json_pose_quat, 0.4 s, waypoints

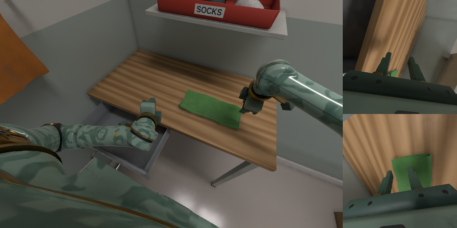R 592 -92 883, 34 -1 -94, -94 0 -34, 36. L 440 257 868, 81 37 -45, 43 15 89, 43. Base. Head 26 54. Camera 158 32 1299, 52 25 -81, 44 -90 0
{"right": {"position": [0.592, -0.092, 0.883], "rotation": [0.121, -0.697, 0.695, -0.125], "gripper": 0.036}, "left": {"position": [0.440, 0.257, 0.868], "rotation": [0.274, 0.475, 0.706, 0.448], "gripper": 0.043}, "base": [0.000, 0.000, 0.000], "head": [0.450, 0.949]}

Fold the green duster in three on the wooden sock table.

{"right": {"position": [0.592, -0.089, 0.877], "rotation": [0.101, -0.591, 0.793, -0.108]}, "left": {"position": [0.513, 0.207, 0.868], "rotation": [0.232, 0.398, 0.845, 0.273]}}
